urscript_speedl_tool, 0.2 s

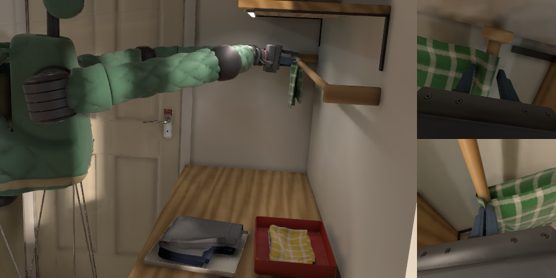R 366 155 2126, 97 8 23, -9 100 0, 2. L 411 160 2322, 99 7 9, 7 -100 0, 42. Base. Camera 1529, 1 23 97, 100 -5 0

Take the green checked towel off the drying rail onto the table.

speedl(in_tool([0.000, 0.000, 0.000, 0.00, 0.00, 0.00]), a=5) # right
rq_move(255) # right
speedl(in_tool([0.002, 0.003, 0.001, 0.00, 0.00, 0.00]), a=5) # left
rq_move(170) # left
set_base([0.000, 0.000, 0.00])
